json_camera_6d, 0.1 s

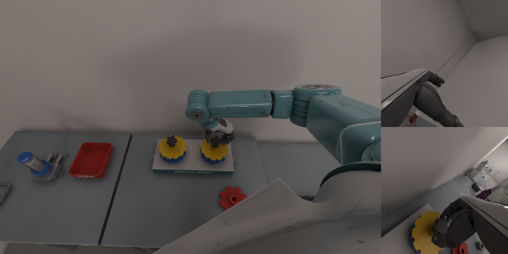R 99 50 671, -12 64 76, 99 -2 17, 39, tips 16 18 124, 22 71 125, 4 72 125. L -492 216 346, -12 -85 52, 94 7 32, 96, tips 15 12 123, 21 -106 124, 4 -106 125. Base. Head -28 51. Camera 1546, 0 -63 -78
{"right": {"position": [0.099, 0.050, 0.671], "rotation": [-0.123, -0.771, 0.625, 0.985, -0.018, 0.172], "gripper": 0.039, "thumb": [0.016, 0.018, 0.124], "index": [0.022, 0.071, 0.125], "middle": [0.004, 0.072, 0.125]}, "left": {"position": [-0.492, 0.216, 0.346], "rotation": [0.307, -0.525, -0.794, 0.945, 0.066, 0.322], "gripper": 0.096, "thumb": [0.015, 0.012, 0.123], "index": [0.021, -0.106, 0.124], "middle": [0.004, -0.106, 0.125]}, "base": [0.000, 0.000, 0.000], "head": [-0.490, 0.890]}

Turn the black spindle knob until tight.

{"right": {"position": [0.099, 0.049, 0.672], "rotation": [-0.410, -0.709, 0.575, 0.906, -0.240, 0.349], "gripper": 0.049, "thumb": [0.016, 0.012, 0.124], "index": [0.022, 0.078, 0.125], "middle": [0.004, 0.078, 0.125]}, "left": {"position": [-0.492, 0.217, 0.345], "rotation": [0.307, -0.525, -0.794, 0.945, 0.066, 0.322], "gripper": 0.096, "thumb": [0.015, 0.012, 0.123], "index": [0.021, -0.106, 0.124], "middle": [0.004, -0.106, 0.125]}, "base": [0.000, 0.000, 0.000], "head": [-0.489, 0.890]}
